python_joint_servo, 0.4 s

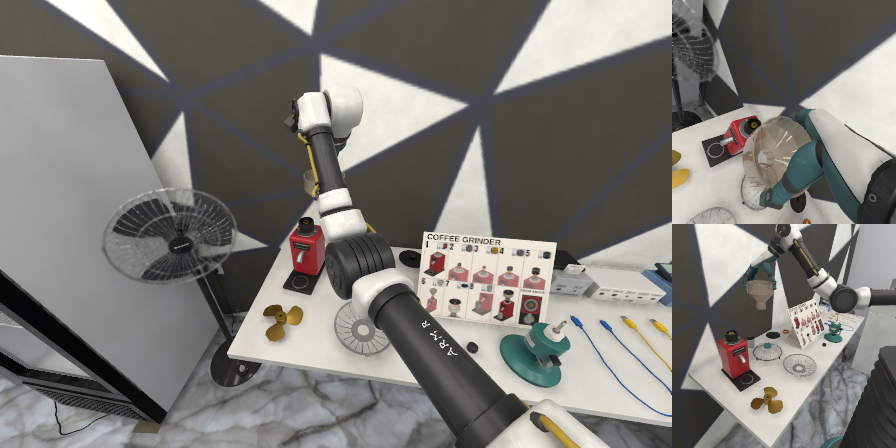R joints 78 -10 60 -5 -101 2, 665 -130 471, 0 0 -100, 100 9 0, 96, tips 16 -16 120, 21 112 120, 4 109 124, -12 104 122, -28 102 104. Torso joints 405. Base. Camera 76 -21 726, 80 -20 -56, -24 -97 0
arm.servo_j([1.367, -0.174, 1.053, -0.080, -1.766, 0.031])
arm.gripper.move(0.096)
arm.move_thumb(0.016, -0.016, 0.120)
arm.move_index(0.021, 0.112, 0.120)
arm.move_middle(0.004, 0.109, 0.124)
arm.move_ring(-0.012, 0.104, 0.122)
arm.move_little(-0.028, 0.102, 0.104)
torso.move(0.405)
base.move(0.000, 0.000, 0.000)

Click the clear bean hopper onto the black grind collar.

arm.servo_j([1.367, -0.177, 1.059, -0.084, -1.771, 0.031])
arm.move_thumb(0.013, -0.009, 0.122)
arm.move_index(0.021, 0.100, 0.124)
arm.move_middle(0.004, 0.100, 0.126)
arm.move_ring(-0.012, 0.102, 0.123)
arm.move_little(-0.028, 0.104, 0.102)
base.move(0.069, -0.029, 0.085)
